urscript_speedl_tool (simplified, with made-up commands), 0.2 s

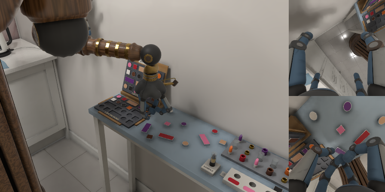R 27 642 912, 1 100 1, -53 1 -85, 25, tips 0 -22 178, 34 0 132, 0 22 179, 17 0 149. L -385 381 1322, 0 100 0, 89 0 -46, 195, tips 0 110 179, 110 0 179, 0 -110 179, -110 0 179. Base. Camera 709, 0 52 86, 100 0 0

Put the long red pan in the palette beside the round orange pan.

right: speedl(in_tool([0.202, 0.077, 0.001, 0.01, -0.01, -0.24]), a=5)
right: rq_move(223)
right: set_thumb([0.000, 0.000, 0.000])
right: set_index([0.000, 0.000, 0.000])
right: set_middle([0.000, 0.000, 0.000])
right: set_ring([0.000, 0.000, 0.000])
left: speedl(in_tool([0.000, 0.000, 0.000, 0.00, 0.00, 0.00]), a=5)
left: rq_move(0)
left: set_thumb([0.000, 0.000, 0.000])
left: set_index([0.000, 0.000, 0.000])
left: set_middle([0.000, 0.000, 0.000])
left: set_ring([0.000, 0.000, 0.000])
set_base([0.000, 0.000, 0.00])
